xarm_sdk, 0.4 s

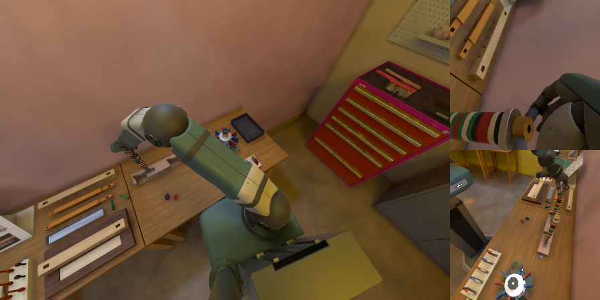R 584 470 297, 49 -11 -86, 23 97 0, 13, tips 17 27 106, 18 65 107, 6 44 68. Base. Camera 5 150 978, 51 -18 -84, -33 -94 0
arm.set_servo_cartesian([584.5, 470.4, 296.5, 179.8, 30.2, 166.5])
arm.set_gripper_position(111)
arm.move_thumb(17.0, 26.7, 106.3)
arm.move_index(17.5, 64.8, 107.3)
arm.move_middle(6.5, 43.7, 67.9)
base.move(0.0, 0.0, 0.0)

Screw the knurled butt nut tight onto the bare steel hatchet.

arm.set_servo_cartesian([581.5, 469.9, 293.7, 179.7, 12.0, 146.8])
arm.set_gripper_position(87)
arm.move_thumb(18.0, 27.7, 105.4)
arm.move_index(18.4, 61.1, 106.9)
arm.move_middle(6.5, 43.7, 66.9)
base.move(0.1, 0.0, 0.0)
